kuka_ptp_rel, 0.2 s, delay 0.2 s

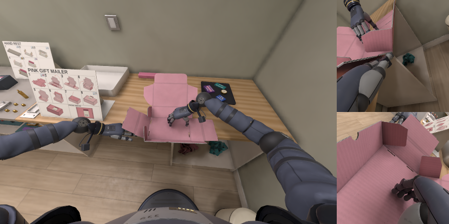R joints 52 32 -62 88 85 -66 -47, 518 -62 817, 2 1 -100, 2 100 2, 84, tips 16 -2 124, 21 96 125, 4 97 125, -12 97 121, -28 97 106. L joints 64 72 -95 105 120 -35 -70, 430 252 791, 5 -13 -99, -27 95 -14, 27, tips 56 -104 74, 27 -141 100, 5 -151 104, -18 -145 97, -40 -123 85. Torso joints 666. Base. Head 0 49. Camera 125 1 1375, 66 0 -75, 0 -100 0

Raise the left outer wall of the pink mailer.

R: PTP_REL {A1 0.05, A2 -0.02, A3 0.02, A4 -0.06, A5 0.05, A6 -0.05, A7 -0.02}
R: GRIP(69.1)
L: PTP_REL {A1 4.35, A2 -1.38, A3 -3.57, A4 1.52, A5 -0.85, A6 0.98, A7 2.70}
L: GRIP(27.5)
L: SET_middle({middle_x -0.7, middle_y -0.8, middle_z -0.9})
L: SET_little({little_x 0.3, little_y 1.1, little_z 1.3})
